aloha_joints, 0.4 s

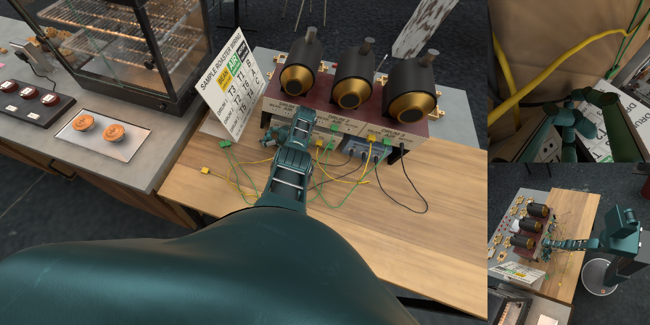R joints 2 49 32 7 -80 -90, 617 102 15, 3 72 -69, 3 69 72, 20, tips 0 29 104, 12 7 149, -11 6 148. Torso joints 729. Base. Head 19 60. Camera 93 22 747, 47 16 -87, 33 -94 0
[0.031, 0.849, 0.550, 0.113, -1.394, -1.579, 0.14, 0.000, 0.029, 0.104, 0.012, 0.007, 0.149, -0.011, 0.006, 0.148, 0.729, 0.000, 0.000, 0.000, 0.334, 1.052]

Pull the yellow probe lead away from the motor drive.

[0.031, 0.851, 0.543, 0.113, -1.389, -1.581, 0.04, 0.000, 0.029, 0.104, -0.002, -0.002, 0.139, 0.003, -0.002, 0.139, 0.737, 0.000, 0.000, 0.000, 0.334, 1.052]
